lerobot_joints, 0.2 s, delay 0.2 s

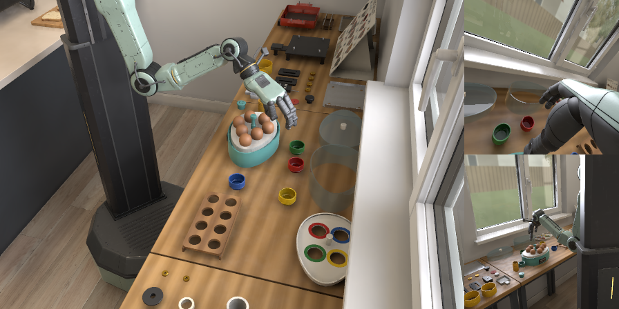R joints -42 7 114 -22 -77 41, 538 334 173, 17 21 -96, 98 -1 18, 90, tips 19 0 150, 31 110 150, 8 108 150, -13 48 79. Torso joints 728. Base. Camera 1420 -423 957, -65 42 -63, 55 83 -1
{"j1.pos": -41.8, "j2.pos": 7.2, "j3.pos": 114.1, "j4.pos": -21.8, "j5.pos": -77.4, "j6.pos": 41.5, "grip.pos": 78, "thumb_x.pos": 19.4, "thumb_y.pos": -0.3, "thumb_z.pos": 150.0, "index_x.pos": 30.6, "index_y.pos": 110.3, "index_z.pos": 150.3, "middle_x.pos": 8.0, "middle_y.pos": 108.2, "middle_z.pos": 149.8, "ring_x.pos": -13.3, "ring_y.pos": 48.4, "ring_z.pos": 79.3, "t1.pos": 727.7, "forward.pos": 0.0, "left.pos": 0.0, "turn_left.pos": 0.0}

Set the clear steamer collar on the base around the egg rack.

{"j1.pos": -46.1, "j2.pos": 15.3, "j3.pos": 91.1, "j4.pos": -39.4, "j5.pos": -59.2, "j6.pos": 48.2, "grip.pos": 55, "thumb_x.pos": 19.3, "thumb_y.pos": 11.8, "thumb_z.pos": 149.0, "index_x.pos": 30.6, "index_y.pos": 93.6, "index_z.pos": 150.4, "middle_x.pos": 8.0, "middle_y.pos": 90.7, "middle_z.pos": 149.9, "ring_x.pos": -13.3, "ring_y.pos": 48.0, "ring_z.pos": 79.3, "t1.pos": 727.8, "forward.pos": 0.1, "left.pos": 0.0, "turn_left.pos": 0.0}
